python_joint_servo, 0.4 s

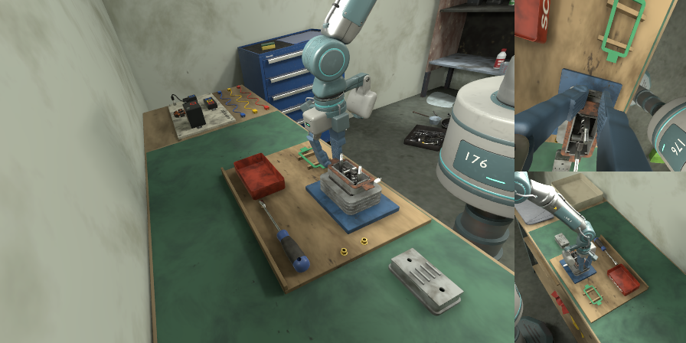R joints 22 36 110 -3 40 -104, 482 -188 938, -11 1 -99, -99 10 11, 21. Torso joints 243. Base. Camera 862 238 1317, -29 -77 -57, -87 46 -16
arm.servo_j([0.380, 0.626, 1.922, -0.049, 0.700, -1.811])
arm.gripper.move(0.021)
torso.move(0.243)
base.move(0.000, 0.000, 0.000)

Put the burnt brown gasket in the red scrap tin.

arm.servo_j([0.366, 0.614, 1.932, -0.085, 0.694, -1.767])
arm.gripper.move(0.010)
